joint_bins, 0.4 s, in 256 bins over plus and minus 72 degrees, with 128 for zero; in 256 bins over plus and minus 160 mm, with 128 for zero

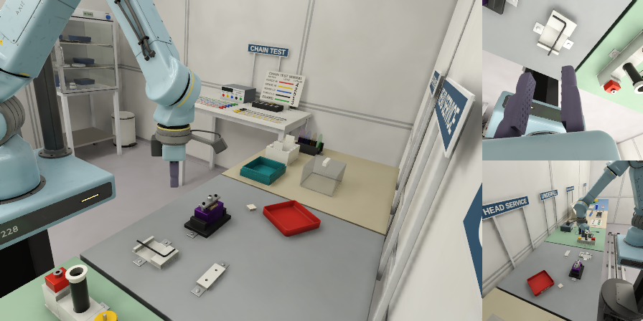R joints -50 28 -36 120 14 44 124, 454 157 213, 3 0 -100, 68 -74 2, 30. Torso joints 576. Camera 824 -240 498, -44 81 -39, 85 51 10

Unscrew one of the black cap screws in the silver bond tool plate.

110 149 124 116 148 131 172 107 128
